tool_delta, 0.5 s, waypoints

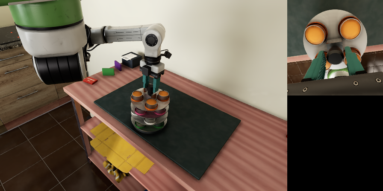R 43 455 682, 0 100 0, 76 0 -65, 45. Base. Camera 684, 1 59 80, 100 -2 0

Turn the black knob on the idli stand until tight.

R499500501500500373500 B500500500
